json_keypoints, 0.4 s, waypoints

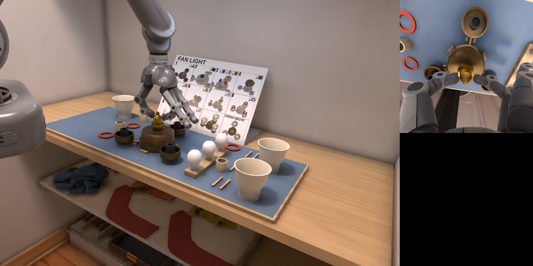R 528 154 115, 0 -1 -100, 50 -87 0, 28, tips 0 -27 158, 30 118 163, 0 24 161, -30 121 160. Base. Camera 77 -646 440, 57 73 -38, 80 -60 6
{"arm": {"points": [528.1, 154.7, 234.7, 516.0, 174.9, 114.6, 540.0, 133.1, 114.8], "thumb": [0.0, -27.3, 158.0], "index": [30.3, 117.7, 163.1], "middle": [0.0, 24.3, 160.5], "ring": [-30.3, 121.4, 160.0]}, "base": [0.0, 0.0, 0.000]}

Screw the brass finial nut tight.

{"arm": {"points": [528.5, 154.9, 234.4, 505.1, 158.0, 114.3, 552.5, 152.2, 114.5], "thumb": [0.0, -26.6, 158.0], "index": [30.3, 126.4, 155.8], "middle": [0.0, 24.4, 160.4], "ring": [-30.3, 124.1, 157.5]}}
